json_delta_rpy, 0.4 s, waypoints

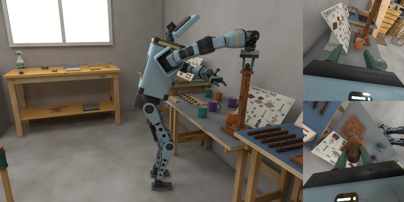R 521 -464 463, 0 1 -100, -95 32 1, 40. L 533 -4 245, 24 -92 -31, -97 -25 1, 66. Base. Camera -200 -1937 706, 5 95 -29, 100 -6 0

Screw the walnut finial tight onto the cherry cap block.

{"right": {"rotation": {"roll": -0.3, "pitch": 0.6, "yaw": -28.8}, "grip": 0.28}, "left": {"position": {"x": -0.2, "y": 0.0, "z": 1.6}, "rotation": {"roll": 0.2, "pitch": 0.3, "yaw": 0.3}}, "base": {"forward": 0.6, "left": 0.0, "turn_left": 0.0}}
